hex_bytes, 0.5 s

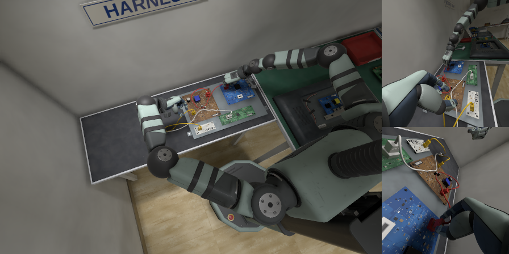R 212 933 596, -6 98 16, -99 -4 -13, 6, tips 9 25 105, 13 50 106, 6 38 53, -8 36 47. L -22 796 370, 55 80 -26, -44 1 -90, 12, tips 13 -22 104, 12 -57 105, 5 -37 62, -8 -34 55. Base. Camera 985, 1 94 35, 100 -1 0

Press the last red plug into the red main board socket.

8057FF7FF7EE8006FEFFF800800800800800800800800800800800800800800800800800800D91800800800800800800800800800800800800800800800
